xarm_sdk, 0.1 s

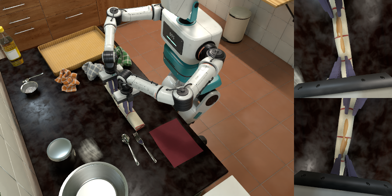R 490 -42 809, -1 0 -100, 100 10 -1, 15. L 475 129 811, 0 0 -100, -100 -8 0, 16. Base. Camera 755 910 1897, -29 -57 -77, -89 45 0
right.set_servo_cartesian([490.1, -42.3, 809.5, -179.6, -0.2, 95.5])
right.set_gripper_position(101)
left.set_servo_cartesian([474.9, 128.9, 811.4, 179.8, -0.1, -85.5])
left.set_gripper_position(103)
base.move(0.0, 0.0, 0.0)

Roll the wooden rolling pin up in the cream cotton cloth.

right.set_servo_cartesian([498.1, -42.4, 806.5, -179.7, -0.1, 95.4])
left.set_servo_cartesian([482.7, 130.8, 808.5, 179.8, 0.0, -85.5])
base.move(-0.1, 0.0, 0.0)
